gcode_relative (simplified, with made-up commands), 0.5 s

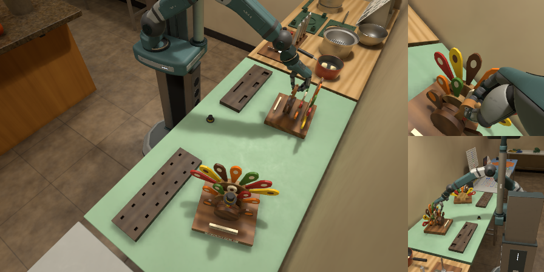R -14 700 187, -2 1 -100, -5 100 1, 11, tips 15 34 124, 20 60 125, 4 59 125. Base. Camera 922 719 920, -54 -28 -80, -47 88 1

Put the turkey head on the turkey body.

G91 G1 X0.2 Y0.0 Z-9.7 A0.0 B0.0 C0.0 S0.0
